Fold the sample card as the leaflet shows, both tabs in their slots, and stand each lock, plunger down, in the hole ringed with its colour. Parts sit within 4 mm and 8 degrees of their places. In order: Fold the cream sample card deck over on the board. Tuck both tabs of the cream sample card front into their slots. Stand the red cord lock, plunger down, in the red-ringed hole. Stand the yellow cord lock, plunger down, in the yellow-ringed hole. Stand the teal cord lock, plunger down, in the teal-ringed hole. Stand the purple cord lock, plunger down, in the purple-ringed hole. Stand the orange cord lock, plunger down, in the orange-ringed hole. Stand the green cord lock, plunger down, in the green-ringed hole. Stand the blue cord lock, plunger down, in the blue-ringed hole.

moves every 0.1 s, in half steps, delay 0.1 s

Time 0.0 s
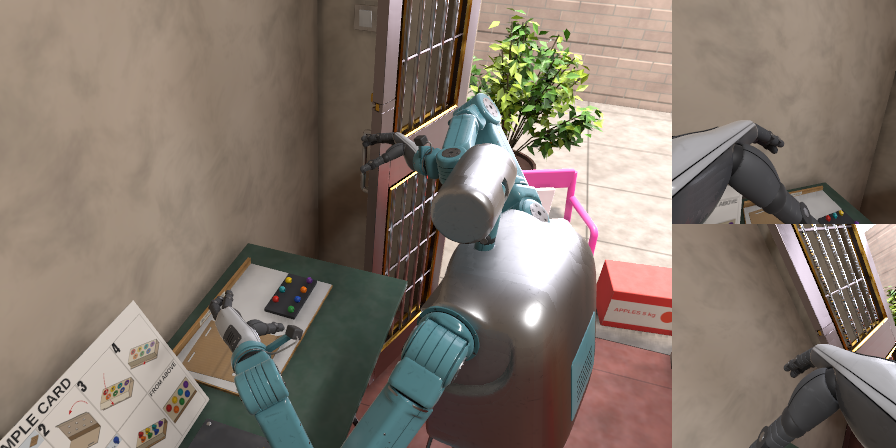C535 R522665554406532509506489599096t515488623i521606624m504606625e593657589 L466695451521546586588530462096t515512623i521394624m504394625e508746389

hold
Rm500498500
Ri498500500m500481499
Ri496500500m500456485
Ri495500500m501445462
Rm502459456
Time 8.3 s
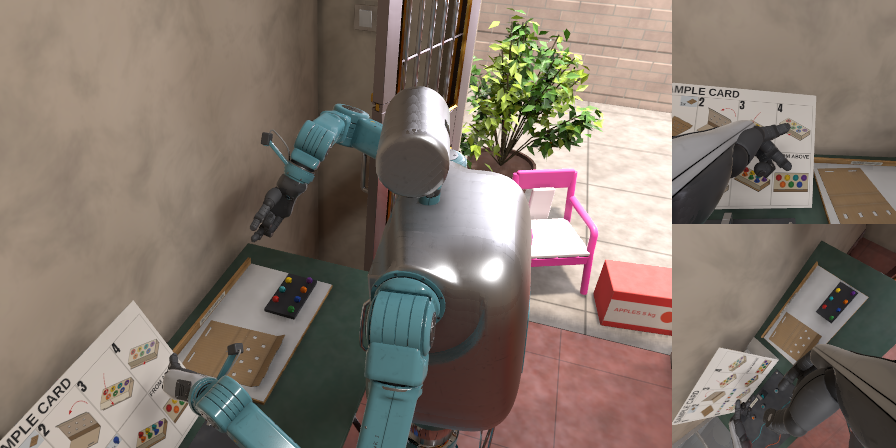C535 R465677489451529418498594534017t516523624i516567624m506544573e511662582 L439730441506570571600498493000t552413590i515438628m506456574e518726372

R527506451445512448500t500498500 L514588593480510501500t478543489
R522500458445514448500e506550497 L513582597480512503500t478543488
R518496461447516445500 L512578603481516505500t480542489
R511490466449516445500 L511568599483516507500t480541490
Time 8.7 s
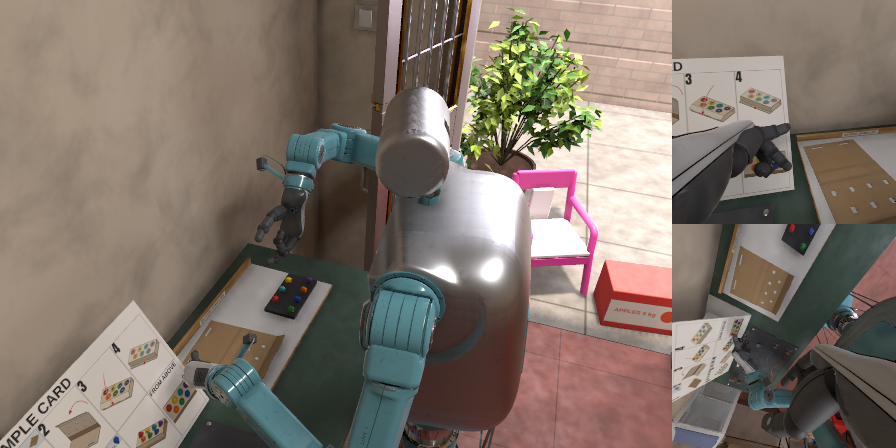C535 R471678478451512413536593493028t515517624i515577625m506544574e511673581 L442750460511580560599496486000t552413590i515438628m506456574e516732385

R504486471449518445500 L512558589485516508500t478543488
R499486478451520443500 L510548565489512508500t479542490
R493484483453520443500 L507540535495506505500t480542489
R486484488455520442500 L502530514t478543489
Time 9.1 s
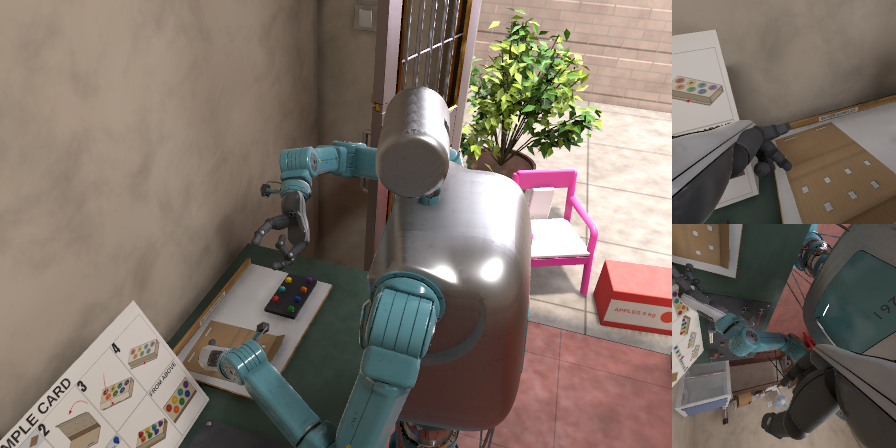C535 R472675472442503418566561456028t515517624i515577625m506544574e513684579 L444763478513586549597499475000t552413590i515438628m506456574e513735398

R479486493455522442500 L501520504t480542490
R473490498455524442500 L500508502t479542490
R468494503456524440500 Lt480541490
R465500507458524440500 Lt478543489
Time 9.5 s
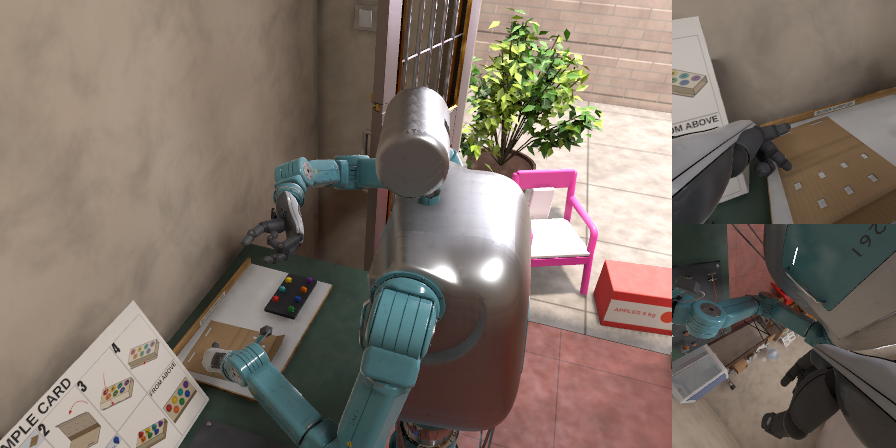C535 R468672470431505428572511432028t515517624i515577625m506544574e515692577 L445768480513587548597500475000t552413590i515438628m506456574e514735400

R459506512458526440500 Lt478543489
R456512519460526439500 Lt480542490
R455518523460526439500 Lt480541490
R455526523460526439500 Lt478543488
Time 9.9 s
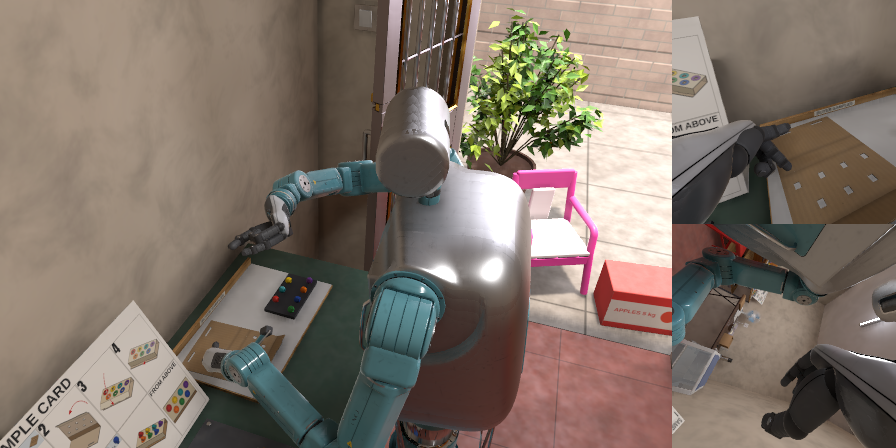C535 R459674473423518438552460424028t515517624i515577625m506544574e519696578 L445768480513587548597500475000t552413590i515438628m506456574e514735400

R454534527462528439500e491412536 Lt480542490
R455542533462530439500e490418528 Lt480542490
R452554540464532439500e496454513 Lt478543489
R458562541464530439500 Lt479542490
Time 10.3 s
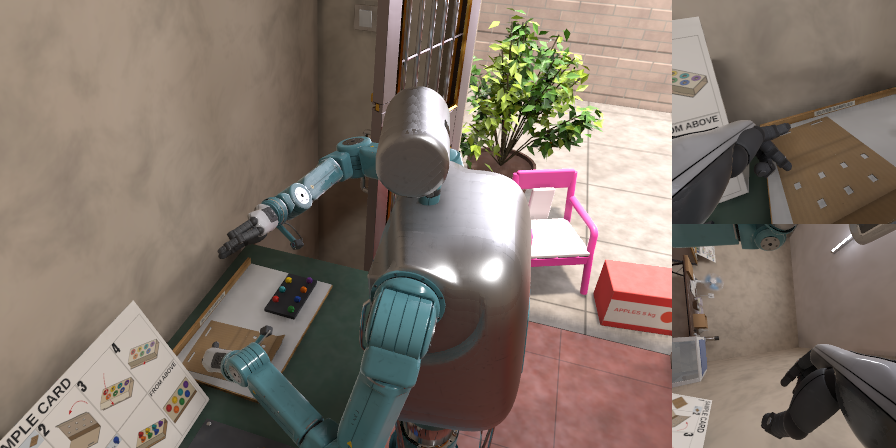C535 R449681479424536446510425435028t515517624i515577625m506544574e518682584 L445768480513587548597500475000t552413590i515438628m506456574e514735400

R464570540466532438500 Lt480542489
R470580539468534436500 Lt478543489
R476586540468534438500e500504500 Lt478543489
R484594541470534438500 L500500500t478543489
